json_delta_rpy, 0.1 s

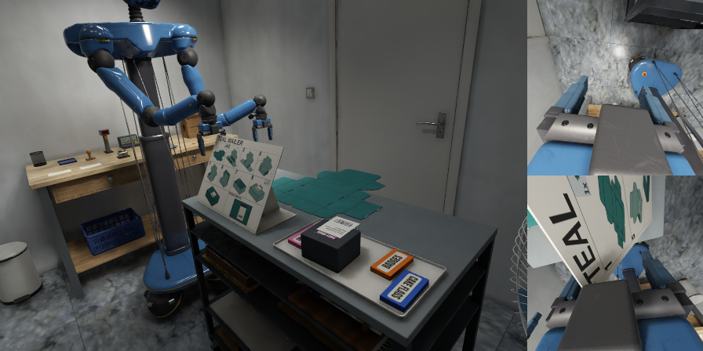R 570 65 197, 0 0 -100, 0 -100 0, 94. L 328 498 128, 0 0 -100, 0 -100 0, 94. Base. Camera 1744 -471 500, -79 52 -33, 58 81 -9

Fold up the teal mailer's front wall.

{"base": {"forward": -0.4, "left": 0.6, "turn_left": 0.0}}
